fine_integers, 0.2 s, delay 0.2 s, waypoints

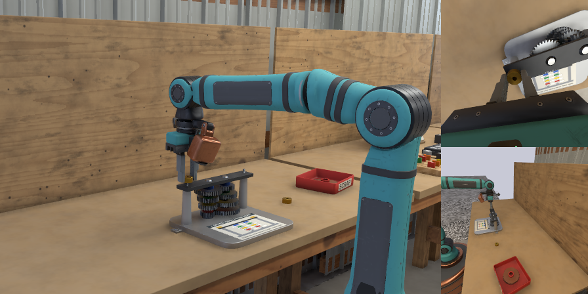R 586 21 146, 0 0 -100, -17 -99 0, 28. Camera -459 1051 525, 66 -73 -20, -74 -67 3
58647,2099,14588,-31285,2622,-43,2836

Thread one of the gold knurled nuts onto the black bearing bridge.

58675,2079,13805,-31299,2627,-53,0
